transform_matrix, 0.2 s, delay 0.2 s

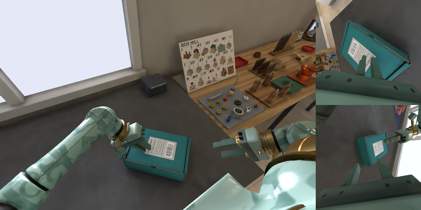R 216 -352 159, 54 54 -64, 45 46 76, 50. L 385 -156 103, -29 -49 -82, 43 70 -57, 15. Base. Head -32 46. Camera 122 -44 629, 58 -37 -72, -54 -84 0
right matrix: -0.711 0.448 0.543 0.216 0.703 0.464 0.538 -0.352 -0.011 0.764 -0.645 0.159; gripper: 0.050
left matrix: -0.857 0.426 -0.291 0.385 0.516 0.703 -0.489 -0.156 -0.003 -0.570 -0.822 0.103; gripper: 0.015
base: 0.000 0.000 0.000
head: -0.565 0.806

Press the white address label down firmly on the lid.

right matrix: -0.711 0.448 0.543 0.215 0.703 0.465 0.538 -0.351 -0.012 0.764 -0.645 0.159
left matrix: -0.857 0.403 -0.321 0.451 0.515 0.678 -0.525 -0.100 0.006 -0.615 -0.789 0.143; gripper: 0.050
